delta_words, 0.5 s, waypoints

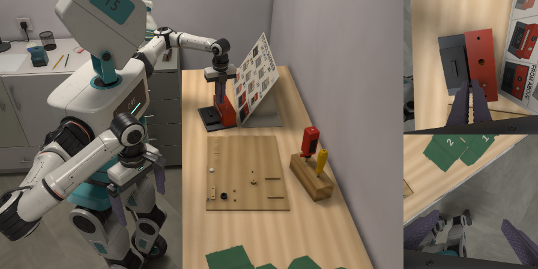R -179 792 664, 0 100 0, -65 0 -76, 128. L 57 977 1405, 0 100 -1, 96 1 27, 8. Base. Camera 1094, -2 64 77, 100 3 0

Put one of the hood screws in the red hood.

R right 0 tipaway 0 L right 5 down 6 away 91 tipaway 1 ccw 10 close 3 B500500500
